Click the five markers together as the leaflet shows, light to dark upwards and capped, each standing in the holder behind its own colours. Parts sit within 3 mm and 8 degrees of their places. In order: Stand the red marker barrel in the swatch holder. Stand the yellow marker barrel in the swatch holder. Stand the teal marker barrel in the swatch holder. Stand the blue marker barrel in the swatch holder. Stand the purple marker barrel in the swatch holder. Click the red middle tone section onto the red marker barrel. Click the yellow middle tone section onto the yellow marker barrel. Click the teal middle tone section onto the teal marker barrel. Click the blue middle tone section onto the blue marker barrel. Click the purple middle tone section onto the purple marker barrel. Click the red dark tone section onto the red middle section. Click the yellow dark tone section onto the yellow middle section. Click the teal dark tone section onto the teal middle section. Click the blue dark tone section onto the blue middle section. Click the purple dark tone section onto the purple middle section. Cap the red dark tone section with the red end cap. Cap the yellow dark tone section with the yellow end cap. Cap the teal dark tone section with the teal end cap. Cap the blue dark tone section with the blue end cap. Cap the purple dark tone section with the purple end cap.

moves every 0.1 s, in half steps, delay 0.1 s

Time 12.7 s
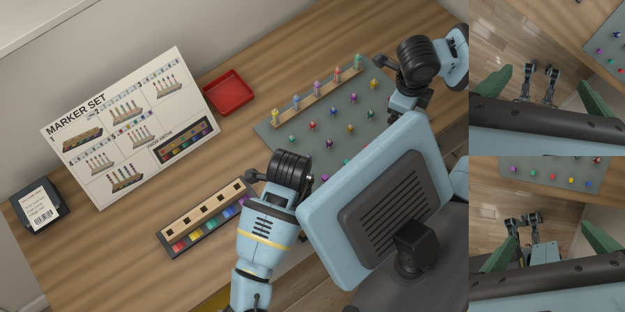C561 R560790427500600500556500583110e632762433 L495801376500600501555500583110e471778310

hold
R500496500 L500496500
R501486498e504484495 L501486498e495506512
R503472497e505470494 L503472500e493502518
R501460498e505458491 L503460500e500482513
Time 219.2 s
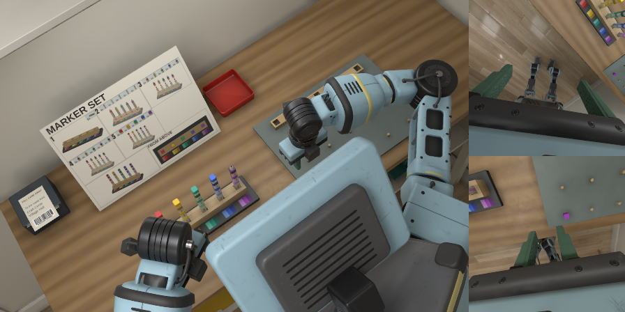C561 R505834423500600502582499557033e580787442 L445766332500600501545499589110e436742262

R550586510498502499500
R530584507
R515572503
R506552502
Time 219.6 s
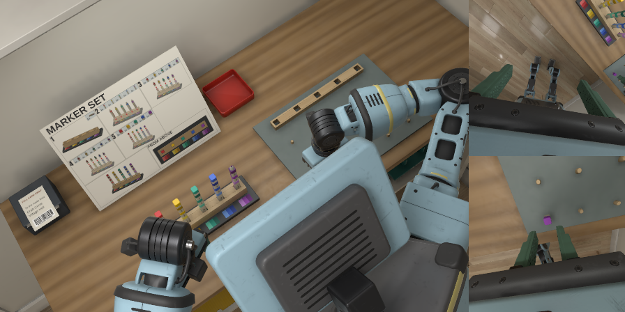C561 R517854425501600501583499556033e593790438 L445766332500600501545499589110e436742262

R502534501
R500518500
hold
hold
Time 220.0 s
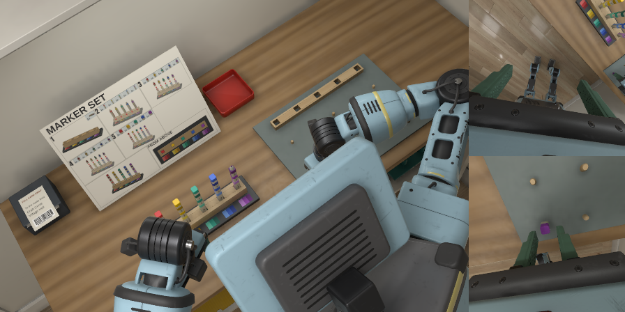C561 R518860425501600501583499556033e593790438 L445766332500600501545499589110e436742262

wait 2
R497518500
R496534502
R496532502
R497522500
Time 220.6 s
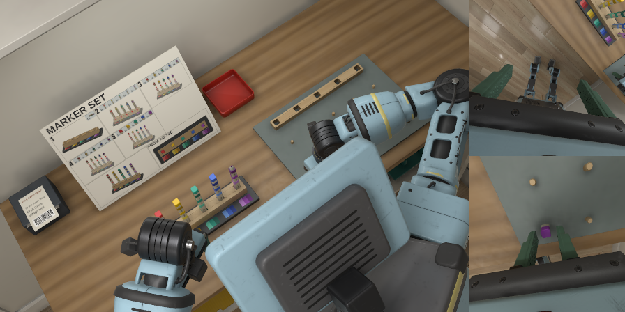C561 R517864426501600501583499556033e591791438 L445766332500600501545499589110e436742262

R500512500
hold
hold
R500500500500500500468
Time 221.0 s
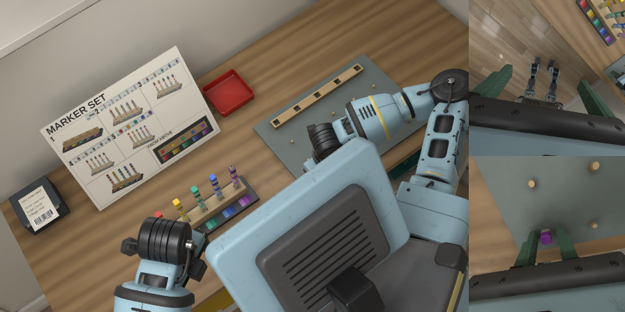C561 R517867426501600501583499556033e590791439 L445766332500600501545499589110e436742262

hold
hold
hold
hold
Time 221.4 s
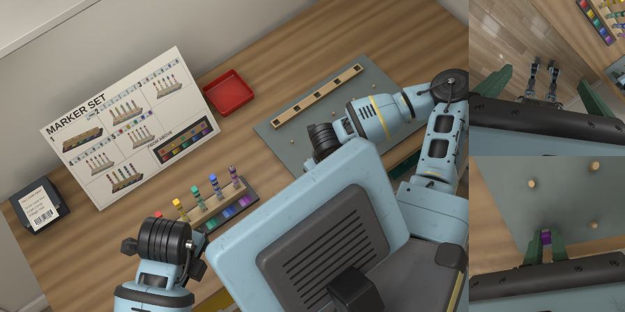C561 R517867426501600501583499556015e590791439 L445766332500600501545499589110e436742262

hold
R498476499
R494450498
R472434497
R449428495
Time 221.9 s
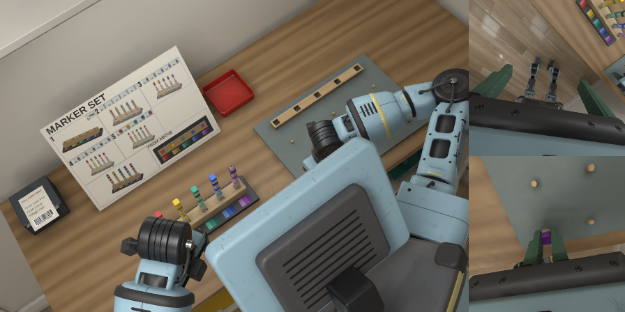C561 R516862426500600501583499556015e591791439 L445766332500600501545499589110e436742262

R430428493e429488525
R423432493
R418436494
R417442491500498500500
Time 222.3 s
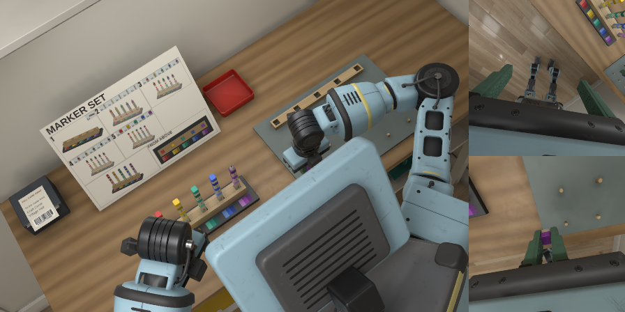C561 R503846425501600501583499556015e578788443 L445766332500600501545500589110e436741262

R417442491
R414442492e414472502
R414442492
R414444492
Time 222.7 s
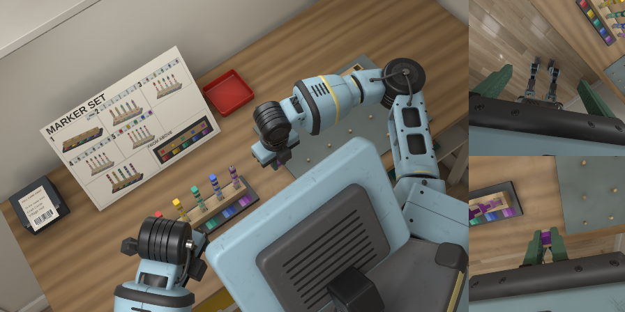C561 R482831423501600501582499557015e553782444 L445766332500600501545500589110e436741262

R413450493
R416458493502500501500
R426478493
R442498495e449490485
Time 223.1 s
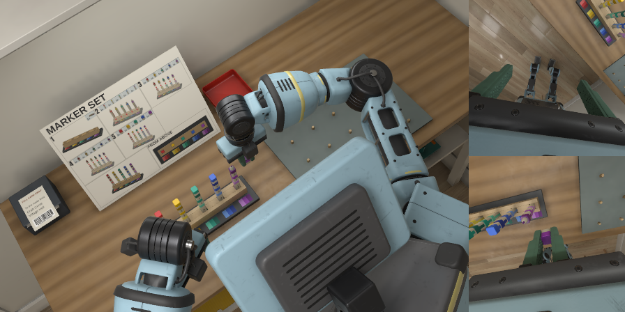C561 R463821421501600502582498557015e535778440 L445766332500600501545500589110e436741262

R467516498e474498491
R490522500
R500516500
hold
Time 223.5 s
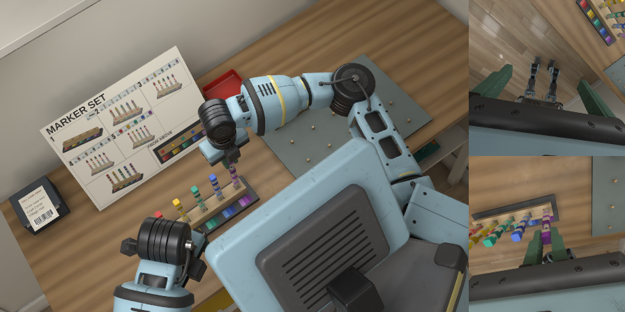C561 R457824421501600502582498557015e531778439 L445766332500600501545499589110e436742262

hold
hold
hold
R500504500
R498510499
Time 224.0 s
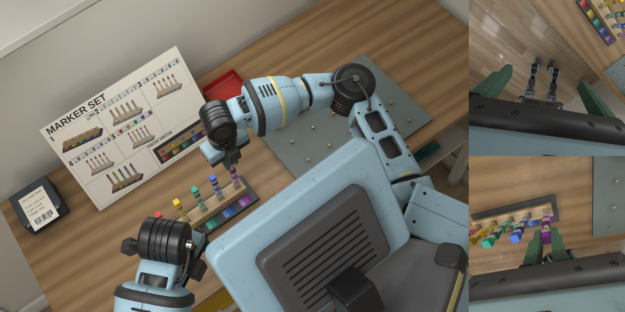C561 R457825421501600502582498557015e531778439 L445766332500600501545499589110e436742262

R498516499
R498518499
R500518500
R500518500
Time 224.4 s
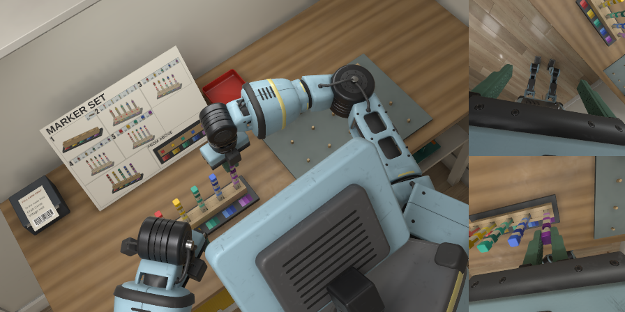C561 R457829421501600502582498557015e531780439 L445766332500600501545499589110e436742262

R500520500
R500522500
R500520500
R500516500
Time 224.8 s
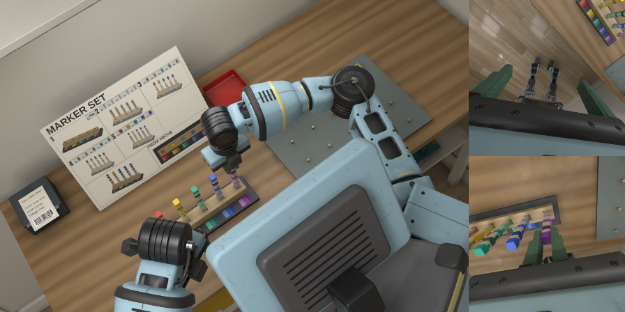C561 R457830420500600502582499557015e531781440 L446766332500600501545499589110e436742262

R500502503
R500488503
R500486500
R501490498
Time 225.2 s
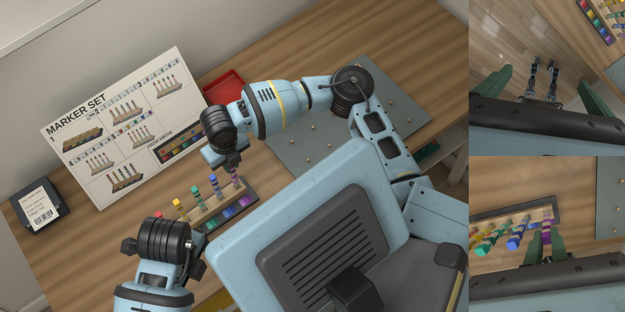C561 R457829421501600502582498557015e531781440 L445766332500600501545500589110e436742262

hold
hold
hold
R500506500
R500512500500500500518
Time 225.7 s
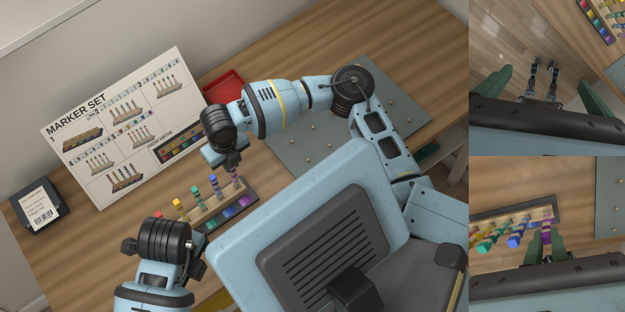C561 R457829421500600502582498557015e531781440 L445766332500600501545499589110e436742262

hold
hold
hold
R500496500
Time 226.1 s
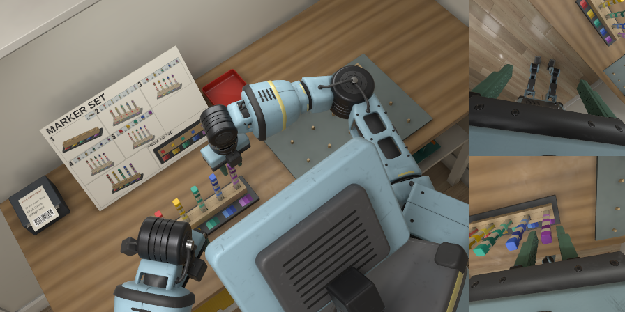C561 R457830421501600502582498557033e531781440 L445766332500600501545499589110e436742262

R500480500
R501458498e500476497
R507436488
R516422475
